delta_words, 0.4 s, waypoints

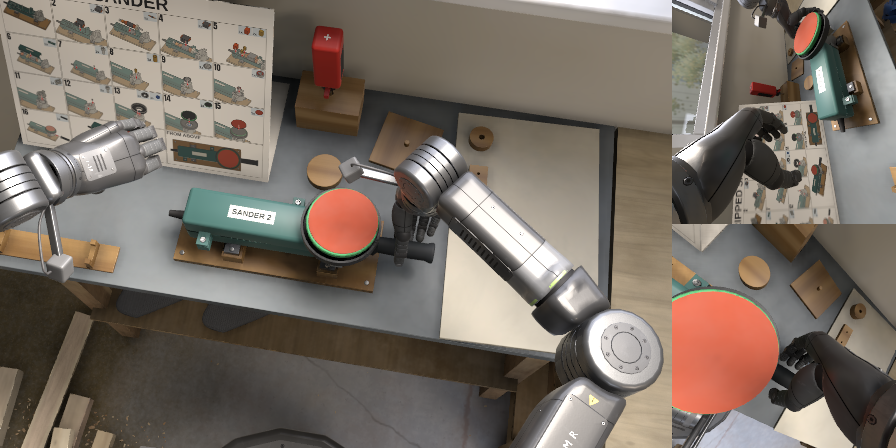R 103 1077 383, -10 83 -55, 14 56 82, 46, tips 15 16 124, 20 78 125, 4 78 125, -13 78 121, -27 79 110. L -284 921 441, -17 86 47, -94 0 -35, 63, tips 15 -8 124, 21 -86 126, 4 -86 126, -12 -86 121, -28 -88 109. Base. Camera 1143, 0 93 36, 100 0 0

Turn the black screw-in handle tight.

R right 2 up 10 away 8 close 1t500499501i500500500m500500500r500500501l500499500 L right 1 cw 1 open 1t500500500m500500500r500500500l500500500 B500500500
